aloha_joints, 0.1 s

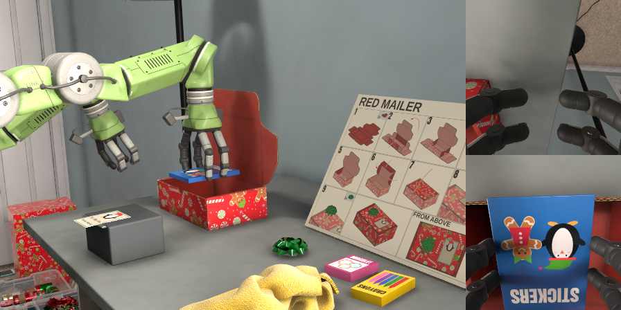R joints -11 37 48 15 44 -127 -36, 649 -92 867, -1 -1 -100, -3 100 -1, 89, tips 19 -53 148, 18 52 147, -18 52 147, -18 -53 147. L joints -12 -14 58 80 41 -129 -31, 541 124 853, 36 2 -93, -5 100 0, 27, tips 18 21 130, 18 -22 130, -18 -21 131, -18 21 131. Torso joints 623. Base. Camera 7 -1347 1169, 49 85 -19, 86 -50 -5
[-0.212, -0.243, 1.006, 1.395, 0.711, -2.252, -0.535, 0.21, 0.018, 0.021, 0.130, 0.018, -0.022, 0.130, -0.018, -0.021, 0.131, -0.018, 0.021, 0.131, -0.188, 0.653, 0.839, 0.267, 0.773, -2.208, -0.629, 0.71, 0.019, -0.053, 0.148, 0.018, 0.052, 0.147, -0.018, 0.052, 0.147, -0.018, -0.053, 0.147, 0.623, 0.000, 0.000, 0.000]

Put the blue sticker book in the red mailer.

[-0.213, -0.245, 1.008, 1.396, 0.713, -2.254, -0.534, 0.21, 0.018, 0.021, 0.130, 0.018, -0.022, 0.130, -0.018, -0.021, 0.130, -0.018, 0.021, 0.130, -0.198, 0.696, 0.791, 0.264, 0.765, -2.176, -0.645, 0.59, 0.019, -0.039, 0.148, 0.018, 0.025, 0.145, -0.018, 0.026, 0.145, -0.018, -0.023, 0.145, 0.623, 0.000, 0.000, 0.000]
